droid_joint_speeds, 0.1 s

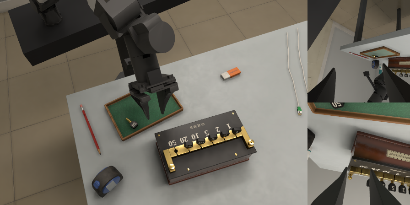R joints 18 34 86 18 110 13, 586 -179 107, 71 -12 -69, 8 99 -9, 36. L joints 42 -41 150 20 74 4, 214 92 154, 37 -71 -60, 77 59 -22, 75. Camera 848 -293 648, -46 20 -87, 48 88 -5

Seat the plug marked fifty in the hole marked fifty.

[-0.25, -0.07, 0.06, 0.37, -0.62, -0.44, 0.52, 0.00, 0.00, 0.00, 0.00, 0.00, 0.00, 0.00]
